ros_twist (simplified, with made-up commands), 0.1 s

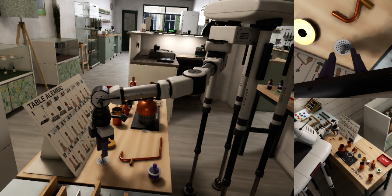R 869 231 50, 0 0 -100, -30 95 0, 36. Base. Camera 922 867 511, -31 -88 -35, -95 31 6

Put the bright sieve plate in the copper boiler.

twist: {linear: {x: -0.001, y: -0.001, z: -0.047}, angular: {x: 0.00, y: 0.00, z: 0.00}}
gripper: {position: 0.036}
cmd_vel: {linear: {x: 0.000, y: 0.000}, angular: {z: 0.00}}
